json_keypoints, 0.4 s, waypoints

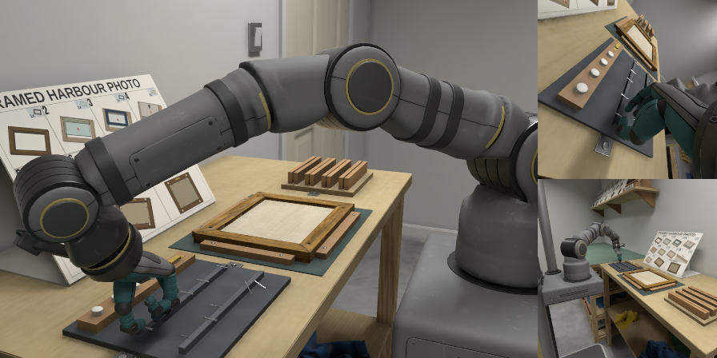R 435 284 20, 0 0 -100, -20 -98 0, 4, tips 15 27 91, 15 51 92, 5 36 63. Base. Camera 88 725 352, 39 -88 -27, -91 -40 0
{"arm": {"points": [435.3, 283.8, 140.1, 437.7, 295.6, 20.1, 432.8, 271.7, 20.1], "thumb": [14.5, 26.9, 90.7], "index": [15.0, 51.4, 91.7], "middle": [5.2, 36.4, 62.7]}, "base": [0.0, 0.0, 0.000]}

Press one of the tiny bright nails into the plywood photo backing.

{"arm": {"points": [435.3, 283.7, 133.5, 438.1, 295.5, 13.5, 433.3, 271.9, 13.5], "thumb": [14.5, 28.4, 90.7], "index": [15.0, 49.9, 91.5], "middle": [5.1, 36.4, 62.9]}, "base": [0.1, 0.2, 0.000]}
